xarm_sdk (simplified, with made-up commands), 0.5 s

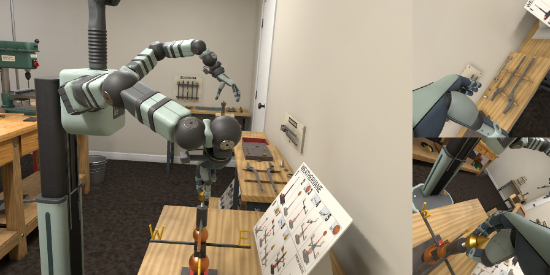R 478 -447 263, 0 1 -100, -27 96 1, 22, tips 12 20 104, 20 54 105, 5 55 105, -8 36 47. L 542 332 414, -1 0 -100, -98 17 1, 81, tips 13 10 103, 18 -89 104, 3 -89 105, -11 -90 102. Base. Camera 496 -1206 582, -3 97 -23, 100 4 5
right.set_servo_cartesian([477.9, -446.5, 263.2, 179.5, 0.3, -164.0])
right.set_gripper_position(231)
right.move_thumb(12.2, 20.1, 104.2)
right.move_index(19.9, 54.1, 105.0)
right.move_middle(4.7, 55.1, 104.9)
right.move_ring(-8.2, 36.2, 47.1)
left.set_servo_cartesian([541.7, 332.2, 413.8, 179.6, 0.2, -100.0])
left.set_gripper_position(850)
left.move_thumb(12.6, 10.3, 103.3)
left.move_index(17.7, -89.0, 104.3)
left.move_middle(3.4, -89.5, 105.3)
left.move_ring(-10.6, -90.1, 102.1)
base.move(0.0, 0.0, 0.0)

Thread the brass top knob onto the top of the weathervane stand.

right.set_servo_cartesian([475.3, -448.4, 251.2, 179.7, 0.0, -164.0])
right.set_gripper_position(70)
right.move_thumb(13.8, 40.3, 98.1)
right.move_index(18.0, 42.1, 101.0)
right.move_middle(4.6, 44.9, 100.9)
right.move_ring(-8.2, 35.5, 46.8)
left.set_servo_cartesian([541.3, 332.0, 414.0, 179.6, 0.1, -100.0])
base.move(0.0, 0.2, 0.0)
